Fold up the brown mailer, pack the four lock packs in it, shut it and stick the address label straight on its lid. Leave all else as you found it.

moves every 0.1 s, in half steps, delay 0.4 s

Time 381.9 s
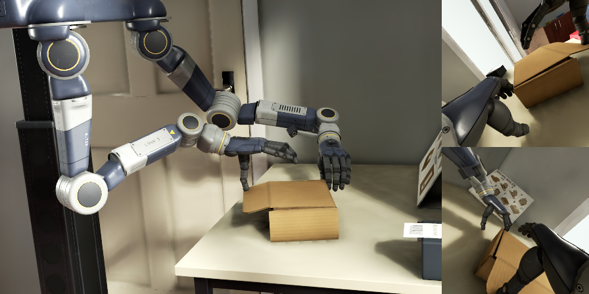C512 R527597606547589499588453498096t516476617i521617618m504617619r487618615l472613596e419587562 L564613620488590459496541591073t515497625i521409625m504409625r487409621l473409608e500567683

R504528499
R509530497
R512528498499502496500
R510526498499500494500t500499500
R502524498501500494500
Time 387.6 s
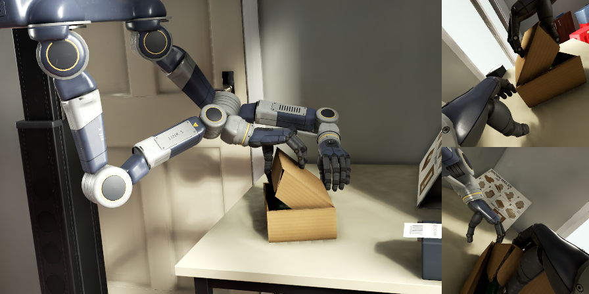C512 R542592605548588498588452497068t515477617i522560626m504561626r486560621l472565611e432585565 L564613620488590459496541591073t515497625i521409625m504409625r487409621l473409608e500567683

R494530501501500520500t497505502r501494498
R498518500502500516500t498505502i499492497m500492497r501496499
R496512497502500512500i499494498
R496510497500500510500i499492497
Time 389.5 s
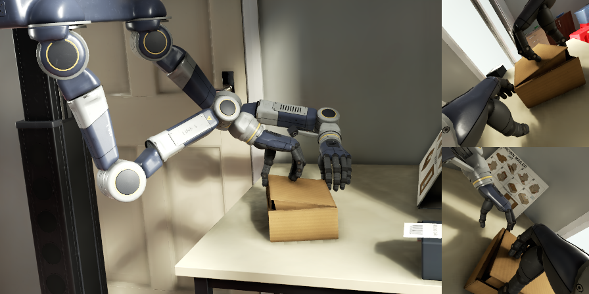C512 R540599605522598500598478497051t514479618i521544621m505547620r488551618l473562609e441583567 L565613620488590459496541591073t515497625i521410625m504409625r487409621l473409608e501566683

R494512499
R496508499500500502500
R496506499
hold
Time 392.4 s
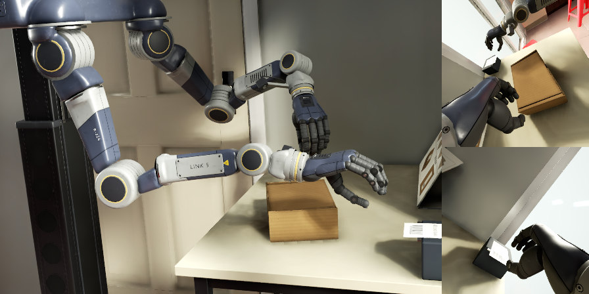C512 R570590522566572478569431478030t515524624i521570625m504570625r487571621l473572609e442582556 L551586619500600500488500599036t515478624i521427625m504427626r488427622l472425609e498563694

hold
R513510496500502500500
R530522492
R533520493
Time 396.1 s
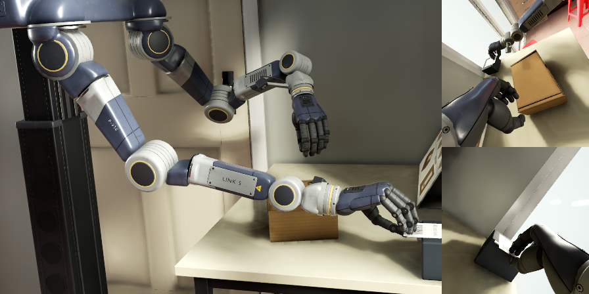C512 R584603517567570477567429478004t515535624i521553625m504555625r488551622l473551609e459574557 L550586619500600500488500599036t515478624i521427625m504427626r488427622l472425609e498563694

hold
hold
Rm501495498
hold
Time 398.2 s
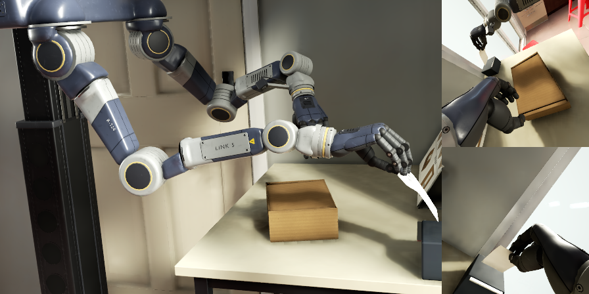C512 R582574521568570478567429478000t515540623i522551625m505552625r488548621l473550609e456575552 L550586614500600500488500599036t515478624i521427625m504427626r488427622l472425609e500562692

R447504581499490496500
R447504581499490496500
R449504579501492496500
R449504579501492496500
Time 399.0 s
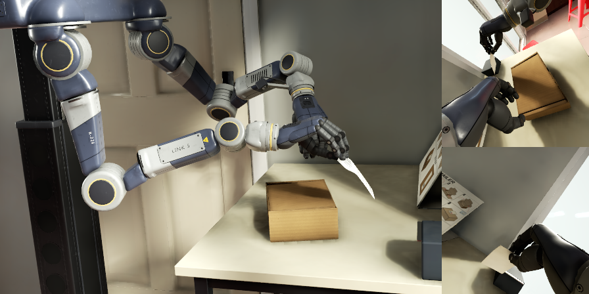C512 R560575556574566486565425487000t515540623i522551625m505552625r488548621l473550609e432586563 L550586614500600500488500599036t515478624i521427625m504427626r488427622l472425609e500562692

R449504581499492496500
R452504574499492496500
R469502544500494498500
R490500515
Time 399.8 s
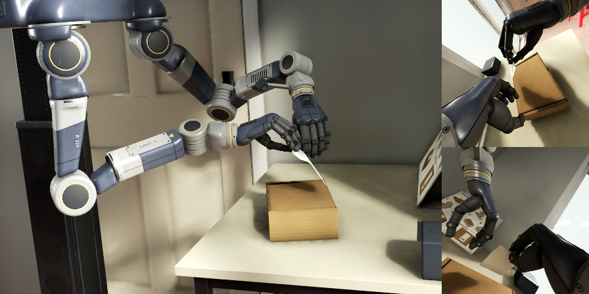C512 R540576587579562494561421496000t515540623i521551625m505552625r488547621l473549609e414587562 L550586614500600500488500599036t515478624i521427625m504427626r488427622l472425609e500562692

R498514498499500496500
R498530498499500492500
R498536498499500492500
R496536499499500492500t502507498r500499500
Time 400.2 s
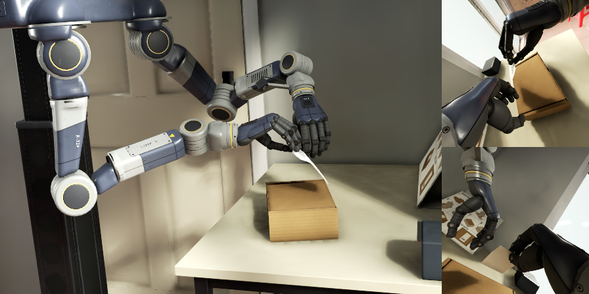C512 R541576588578562495562421496000t515540623i521551625m505552625r488547621l473549609e414587562 L550586614500600500488500599036t515478624i521427625m504427626r488427622l472425609e500562692

R490534500501500492500
R484530502501500494500
R478528501499500494500
R476528500499500494500
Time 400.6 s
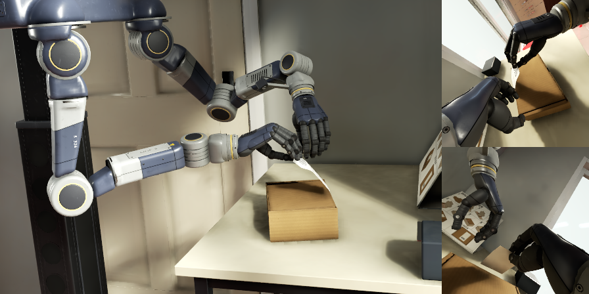C512 R541582587582558494557418496000t515540623i521551625m505552625r488547621l473549609e412587561 L550586614500600500488500599036t515478624i521427625m504427626r488427622l472425609e500562692

R476528500501500494500
R478528501501500494500
R478528501
R478528501500500498500
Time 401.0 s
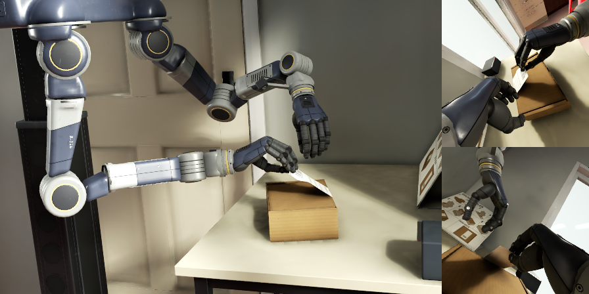C512 R537589587584553494553415496000t515540624i521551625m505552625r488547621l473549609e409586560 L550586614500600500488500599036t515478624i521427625m504427626r488427622l472425609e500562692

R480528501
R482528499
R490518500
hold
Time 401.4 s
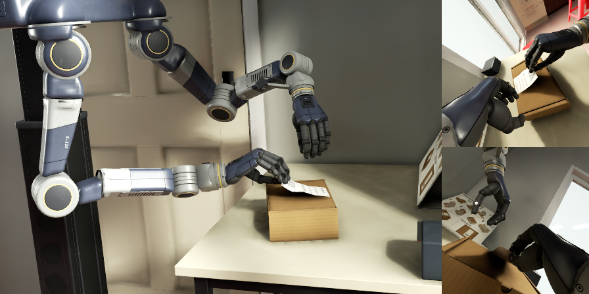C512 R533595588586551494550414496000t515540624i521551625m505552625r488546621l473549609e405586558 L550586614500600500488500599036t515478624i521427625m504427626r488427622l472425609e500562692

hold
L493512467
Rr500498499 L488524433
L486526421
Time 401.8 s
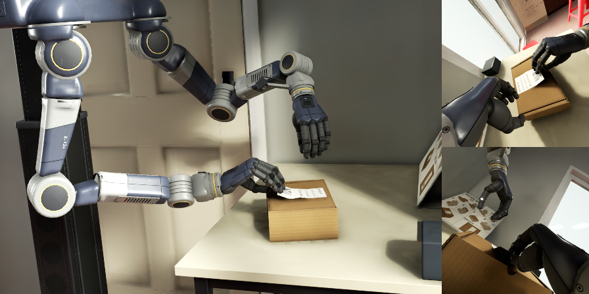C512 R530600588586550494550413496000t515539624i521551625m505552625r488547622l473549609e404585557 L550586614500600500488500599036t515478624i521427625m504427626r488427622l472425609e500562692

L486526423
L487528427
L488526433
L490526450e510500473
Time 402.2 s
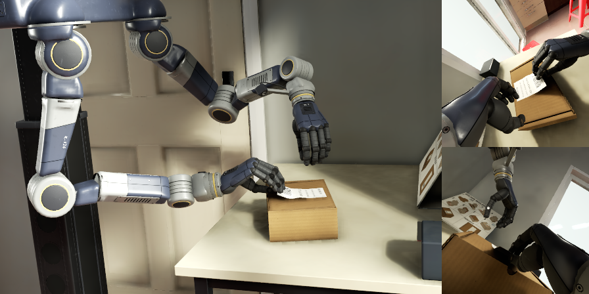C512 R530600588586550494550414496000t515539624i521550625m505552625r487547621l473549609e404585557 L549589605500600500488500599036t515478624i521427625m504427626r488427622l472425609e502563688

L493530469e502502484
L496530487
L496532497
L498532502
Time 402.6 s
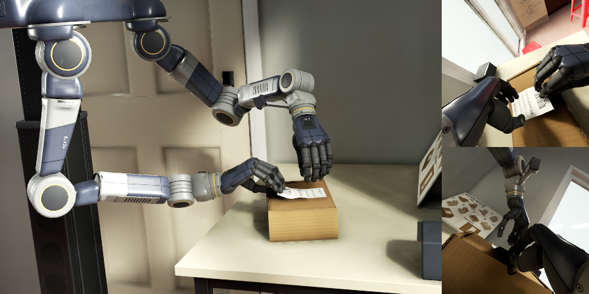C512 R530600588586550494550414496000t516539624i521550625m505552625r487546621l473549609e404585557 L546595589500600500488500599036t515478624i521427625m504427626r488427622l472425609e505563679

L498528500
Rt501509497m499499500r501497498 L500528502
R498498500t501510497r502496498 Lt500492499i500503500m500501500
L499528504t501484497i500506499m500503499
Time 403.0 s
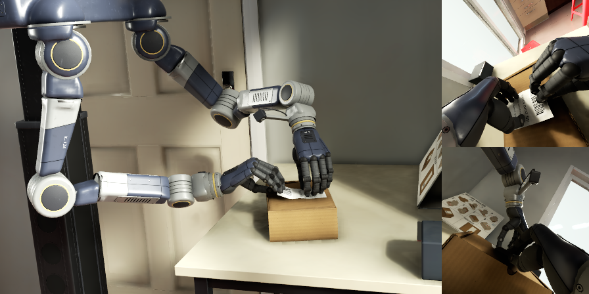C512 R530600588586550494550414496000t516539624i521550624m505551625r487547622l473549609e404585557 L546602587500600500488500599037t515479624i521427625m504428625r488427622l472425609e505565676

Lt502477495i500510498m500505499
Rt500508498i499496499r500497498 Lt501476495
R498496500t500503499i500499500r500499499 Lt501486497i500509499m500502500
R498494500t500499500i500501500m500501500r500501500l500501500 Lt498517504i500496502m499493502
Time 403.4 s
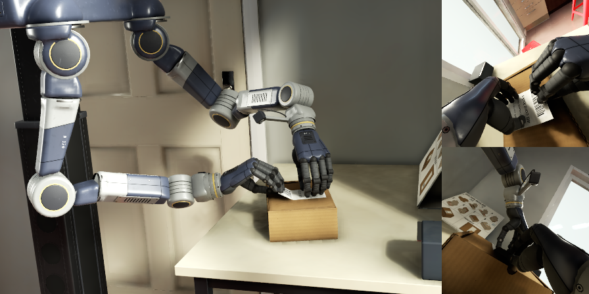C512 R530600588586550494550414496000t516538624i521549624m504551625r487548622l473549609e404585557 L546602586501600499488501599037t515480624i521428625m505429624r488427622l472425609e504565676

R498492500t500498500i500503500m500503500r500502500l500503500 Li500494503m499491503
Rt500497500i500504500m500504500r500503500l500504500 Li500494503m499490503
Rt500497499i500505500m500505500r500505500l499505500 Lt499514503i500494502m500491503
Rt500492499i500512501m500512501r500517501l499514500 Lt499513503
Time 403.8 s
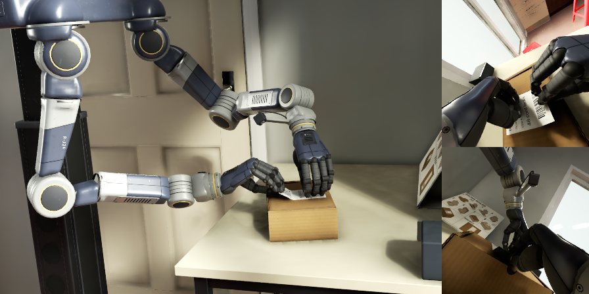C512 R530600588586550494550414496000t516537625i521549624m504550625r487549622l473549609e404585557 L546603585501600497488503599010t517458619i521432623m504434623r488427622l472425609e504566676

R500500500t499493499i500511501r500514500 L500500500500500500500t499514502i500494501
R500500500t499494499i500509501r500509499 Lt499515502m500493502
Rt499495499r500502499l501505500 Lt499512501i500499500m500497501
Ri500502500 L498504502i500503500m500502500
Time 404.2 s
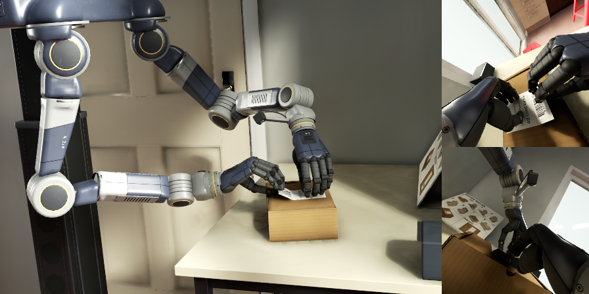C512 R530599588586550494550414496008t516531625i521553624m504555625r488553622l472553609e404585557 L546602586501600497488503599028t516471623i521429625m504428625r488427622l472425609e503566676

Rt498495500 Li500503499m500503500
Rl500501500 L497508504t499505500m500503499
R496498501t498496501 L496522510504500501500t499503500m500503499
R496496501498500500500 L498534514508502501500t499503501
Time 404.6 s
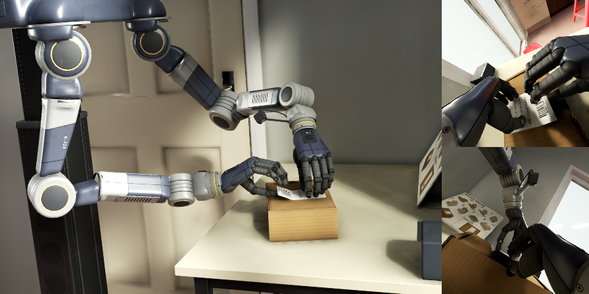C512 R530599588586550494550414496021t516528623i521564625m504565626r488565621l472566609e404585557 L546602586500600497487503599043t515482624i521424626m504423626r488427622l472425609e503566676

R496496501t498497501 L498534512t498503501
R498496500 Lm500502500
R498496500 L498534510t498504501i500501500
R496496499t498501500 Lt498503501m500503500
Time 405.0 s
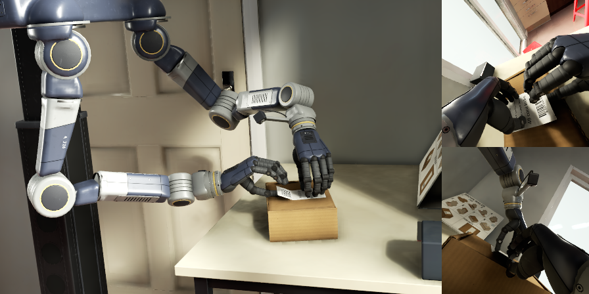C512 R530599588586550494550414496024t515526624i521565625m504565626r487565621l473567609e404585557 L546602586501600498487502599040t515481624i521427625m504426625r488427622l472425609e504566676

R484496502 Lt497503501
R473498502t500505500 Lm500504501
R469498501t501505500 Li500502500
R469498501t502504500
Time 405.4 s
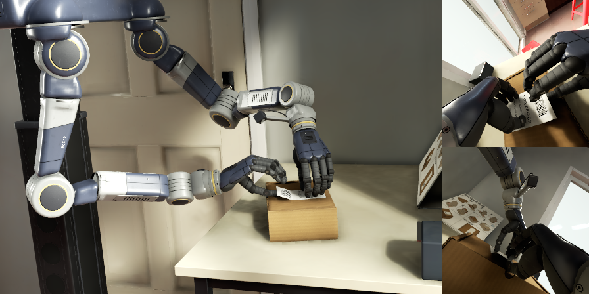C512 R529598588586550494550413497026t515523624i521565625m504565626r487565621l473567609e404585557 L546602586501600500488500599039t516480624i521427625m504426625r488427622l472425609e504565676

R469498503 Lt497503501
R469500503 Li500502500
R469498501
R473498502
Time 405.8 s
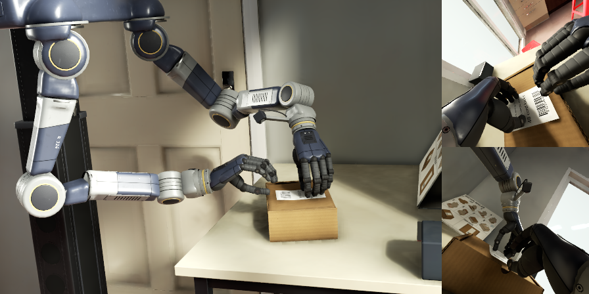C512 R523597588586550494550413497022t514528624i521565625m504565626r487565621l473567609e399584555 L546602586501600500488500599037t516480624i521427625m504428625r488427622l472425609e504565676

R486500502 Lt496503501i500499500m500501501
hold
Lm501501501
Lt496503500
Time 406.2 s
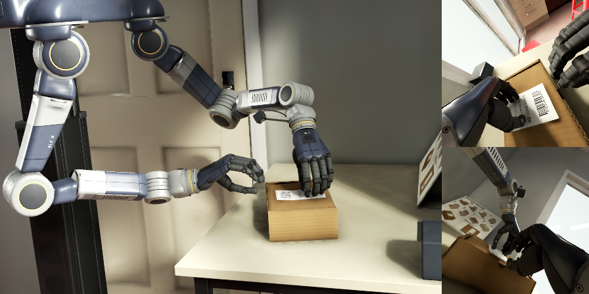C512 R516597589586550494550413497021t515529624i521565625m504565626r487565621l473567609e394582552 L546602586501600500488500599036t516479625i521429625m504428625r488427622l472425609e504565676

hold
Lt496503500
R506502501
R508502501
Lt495502500
hold
R502502500
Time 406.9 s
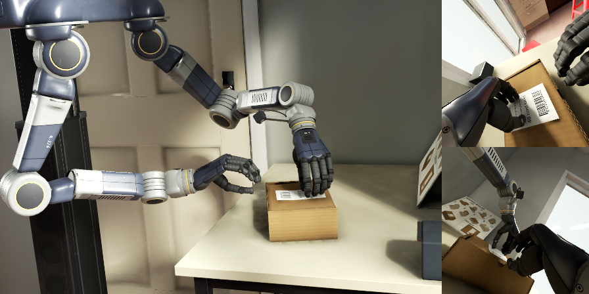C512 R514597589586550494550413497021t515529624i521565625m504565626r487565621l473567609e393581551 L546602586501600500488500599037t516479625i521428625m504428625r488427622l472425609e504565676

Lm500500501
R495498495
R471486477
R453472460 L497530508
R457464449 L489518508t494502500
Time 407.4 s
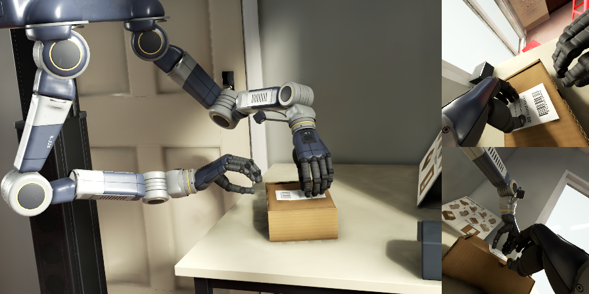C512 R515597589586550494550413497021t515529624i521565625m504565626r487565621l473567609e393582551 L546602586501600499488501599037t516480624i521428625m504428625r488427622l472425609e504565676

R475460439 L480504509
R491452430 L476492509
R498446423 L475484504t501500500
R500446421 L475494502t504499500
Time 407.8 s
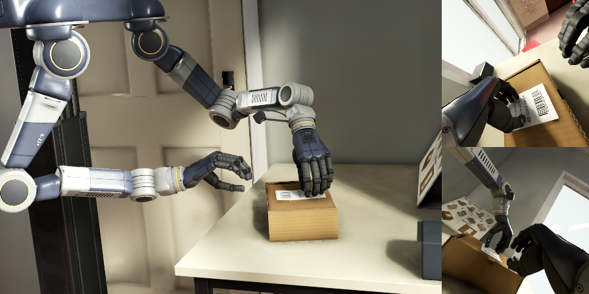C512 R508593583586550494550413497021t515529624i521565625m504565626r487565621l473567609e386578548 L546602586501600500488500599036t515479624i521428625m504428625r488427622l472425609e504565676

R500452431e481484495 L477510503t505498500m500500499
R500474464 L479518503
R500494490 L479514503
L479500503
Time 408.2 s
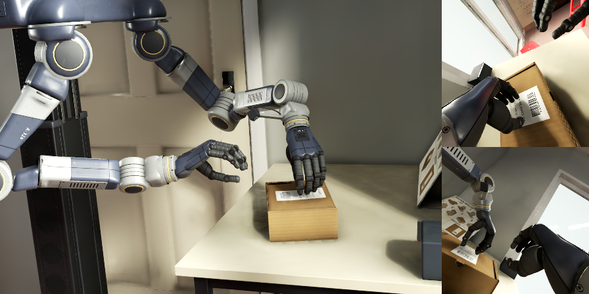C512 R506582566586550494550414497021t515529624i521565625m504565626r487565621l473567609e377572543 L542600588500600500488500599038t511481624i521428625m504428626r488427622l472425609e502567678

R500500502 L477490503e499498506
L480480501
L480480501
L481498503
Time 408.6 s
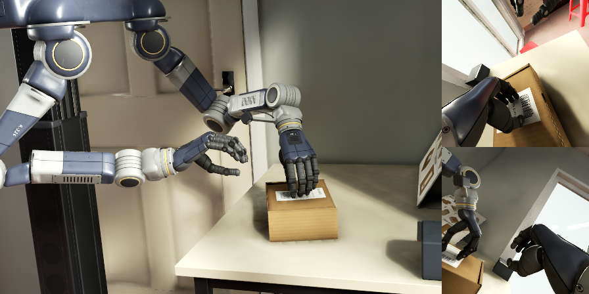C512 R506577559586550494550414497021t515529624i521565625m504565626r487565621l473567609e374569542 L537602588501600500488500599035t513478624i521428625m504428625r488427622l472425609e499569679

L481518503
L482524501
L484522502
L490514502
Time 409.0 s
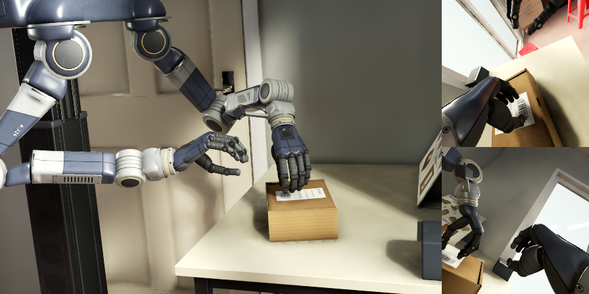C512 R506577559586550494550413497021t515529624i521565625m504565626r487565621l473567609e374569542 L533599588500600500488500599036t515479624i521428625m504428625r488427622l472425609e499569680

L492512501
Lm500499501
Lt503501501
hold
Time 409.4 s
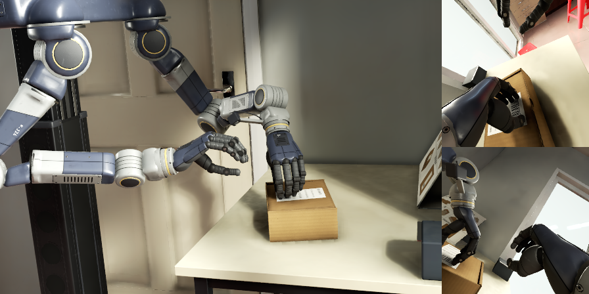C512 R506577559586550494550414497021t515529624i521565625m504565626r487565621l473567609e374569542 L530603588501600500488500599036t514479624i521428625m504428625r488427622l472425609e495572680

Lm500498501
R496498499 Lt504501501i501499501
R494498499
Lt505501500m500497501
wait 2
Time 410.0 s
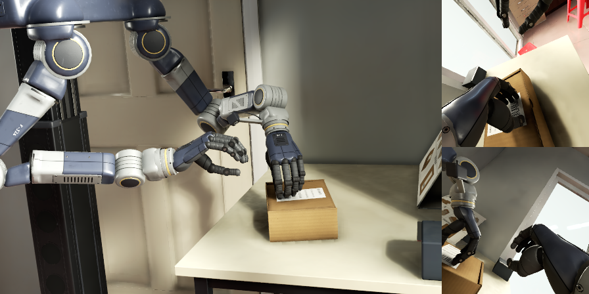C512 R506577559586550494550413497021t515529624i521565625m504565626r487565621l473567609e374569542 L530603588501600500488500599035t513478624i521428625m504429625r488427622l472425609e495572680

Rt500491500i500509500m500509499r500509500l500509500 L493474505t502509500i500490500m500489501r500493500l500494500
Rt500483500i500517500m500516499r500512500l500514500 L492438511502498500500t501520499i500479499m500478500r500485500l500485500
Rt500476500i500524500m500523500r500519501l499523499 L491424535500490500500t498518500r500484500l500484499e511484522
Rt500480500i500520500m500520500r500521500l500519498 L482434564500484500500t497511500i500490499m500491499r500488500
